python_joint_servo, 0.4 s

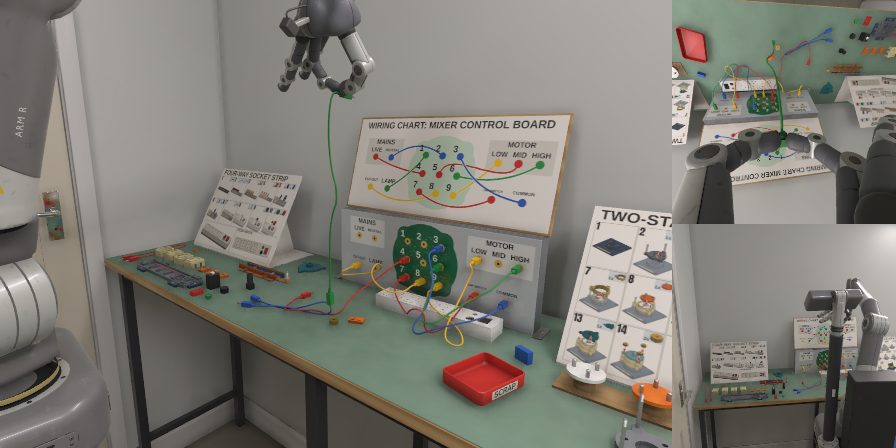R joints 67 13 72 69 -33 100 -123, 609 -31 478, 39 19 -90, -10 98 16, 4, tips 0 -16 158, 30 122 159, 0 12 160, -30 124 158. Torso joints 669. Base. Camera 47 -651 416, 65 73 -22, 75 -66 -1
arm.servo_j([1.172, 0.229, 1.253, 1.204, -0.574, 1.740, -2.152])
arm.gripper.move(0.004)
arm.move_thumb(0.000, -0.016, 0.158)
arm.move_index(0.030, 0.122, 0.159)
arm.move_middle(0.000, 0.012, 0.160)
arm.move_ring(-0.030, 0.124, 0.158)
torso.move(0.669)
base.move(0.000, 0.000, 0.000)

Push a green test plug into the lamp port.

arm.servo_j([1.151, 0.320, 1.190, 1.126, -0.651, 1.779, -2.240])
arm.gripper.move(0.000)
arm.move_thumb(0.000, -0.002, 0.149)
arm.move_index(0.030, 0.126, 0.155)
arm.move_middle(0.000, -0.009, 0.147)
